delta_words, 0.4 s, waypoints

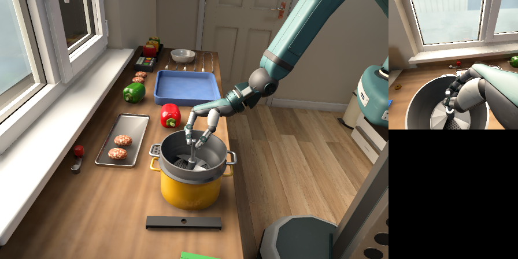R 32 419 567, -31 73 -61, -88 3 48, 6, tips 16 34 125, 22 56 126, 4 54 125. Base. Camera 583, 4 56 83, 100 -7 0

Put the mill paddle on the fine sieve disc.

R down 1 tipaway 0 open 9t500486503i498518503m501489485
